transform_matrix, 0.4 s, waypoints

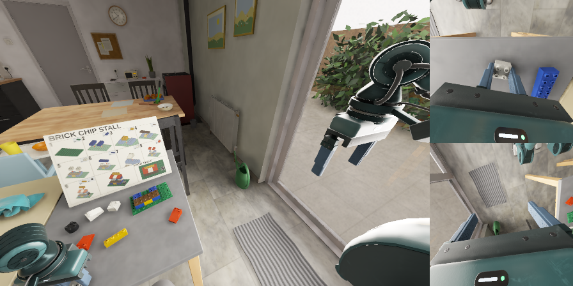R 274 -382 315, 0 0 -100, 0 100 0, 110. L 343 290 16, -1 0 -100, 13 99 0, 31. Base. Camera 114 -27 541, 80 -25 -54, -30 -95 0
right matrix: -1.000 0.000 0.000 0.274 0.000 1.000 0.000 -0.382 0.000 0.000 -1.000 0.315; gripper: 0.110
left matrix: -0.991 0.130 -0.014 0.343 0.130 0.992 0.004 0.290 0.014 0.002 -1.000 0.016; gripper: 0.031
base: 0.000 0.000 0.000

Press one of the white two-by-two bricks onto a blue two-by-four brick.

right matrix: -1.000 0.000 -0.001 0.274 0.000 1.000 0.000 -0.382 0.001 0.000 -1.000 0.315
left matrix: -0.991 0.131 -0.013 0.346 0.131 0.991 0.003 0.287 0.014 0.001 -1.000 0.038; gripper: 0.019
